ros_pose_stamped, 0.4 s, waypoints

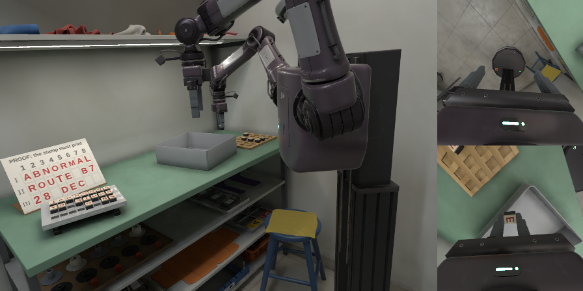R 326 -675 152, 1 0 -100, -28 96 0, 26. L 372 5 344, 0 0 -100, 0 -100 0, 110. Base. Camera 287 828 469, 4 -96 -27, -100 -2 -8
right_pose: {position: {x: 0.3264, y: -0.6745, z: 0.1515}, orientation: {x: -0.140, y: 0.990, z: 0.001, w: 0.003}}
right_gripper: {position: 0.0255}
left_pose: {position: {x: 0.3719, y: 0.0052, z: 0.3445}, orientation: {x: -1.000, y: 0.000, z: 0.000, w: 0.002}}
left_gripper: {position: 0.1100}
base: {forward: 0.0000, left: 0.0000, turn_left: 0.000}

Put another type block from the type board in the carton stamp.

right_pose: {position: {x: 0.3295, y: -0.6729, z: 0.1519}, orientation: {x: -0.141, y: 0.990, z: 0.000, w: 0.001}}
right_gripper: {position: 0.0195}
left_pose: {position: {x: 0.3754, y: 0.0074, z: 0.3432}, orientation: {x: -1.000, y: 0.000, z: 0.001, w: 0.001}}
base: {forward: 0.0288, left: 0.0182, turn_left: 0.144}
